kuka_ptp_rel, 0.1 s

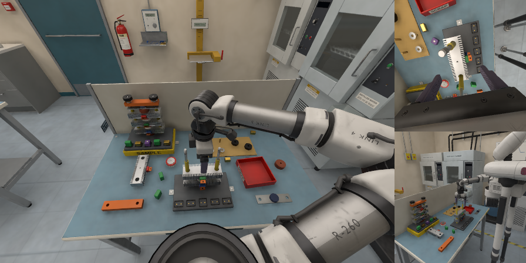R joints 69 110 -78 135 -67 84 148, 565 19 215, 1 0 -100, -99 -16 -1, 91. Torso joints 669. Base. Camera 252 8 645, 72 7 -69, 9 -100 0

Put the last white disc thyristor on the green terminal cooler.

PTP_REL {A1 -3.73, A2 -0.65, A3 2.49, A4 -3.28, A5 1.03, A6 3.59, A7 -2.03}
